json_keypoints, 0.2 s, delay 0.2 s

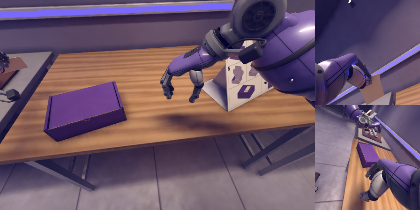R 451 -63 177, -10 -2 -100, 32 95 -5, 47, tips 15 15 124, 21 78 125, 4 77 125, -12 79 122. L 575 488 214, 81 30 -50, -46 -21 -87, 0, tips 15 -40 124, 21 -52 125, 4 -51 124, -13 -47 121. Base. Head 0 49. Camera 186 0 447, 65 0 -76, 0 -100 0
{"right": {"points": [462.6, -60.7, 296.8, 440.3, -95.1, 179.1, 461.8, -31.6, 175.6], "thumb": [15.1, 15.4, 124.5], "index": [21.1, 77.6, 125.4], "middle": [4.4, 77.4, 125.2], "ring": [-12.3, 78.7, 121.6]}, "left": {"points": [477.8, 451.7, 273.8, 570.6, 485.9, 205.1, 579.7, 490.1, 222.4], "thumb": [14.9, -40.3, 123.6], "index": [20.7, -52.3, 124.9], "middle": [3.7, -50.8, 124.1], "ring": [-12.8, -47.5, 121.4]}, "base": [0.0, 0.0, 0.000], "head": [0.001, 0.860]}

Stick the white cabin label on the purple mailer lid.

{"right": {"points": [462.6, -60.7, 296.8, 440.3, -95.0, 179.2, 461.7, -31.7, 175.7], "thumb": [14.4, 15.4, 124.5], "index": [20.3, 78.0, 125.4], "middle": [4.3, 77.4, 125.7], "ring": [-12.3, 78.5, 121.6]}, "left": {"points": [470.0, 434.0, 269.3, 562.5, 464.8, 198.7, 572.1, 468.6, 215.8], "thumb": [16.0, -45.8, 121.2], "index": [20.7, -47.2, 122.6], "middle": [4.2, -46.2, 121.5], "ring": [-12.8, -47.4, 121.4]}, "base": [0.1, -0.2, 0.000], "head": [0.003, 0.860]}
